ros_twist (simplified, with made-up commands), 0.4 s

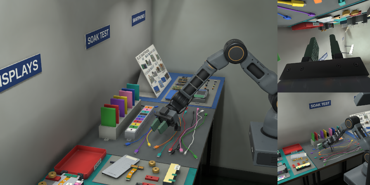R 607 169 96, 44 75 -49, -86 51 0, 30. Base. Camera 374 1641 802, 20 -92 -34, -98 -21 0

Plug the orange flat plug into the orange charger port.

twist: {linear: {x: 0.004, y: 0.007, z: -0.013}, angular: {x: 0.00, y: 0.00, z: -0.01}}
gripper: {position: 0.030}
cmd_vel: {linear: {x: 0.000, y: 0.000}, angular: {z: 0.000}}
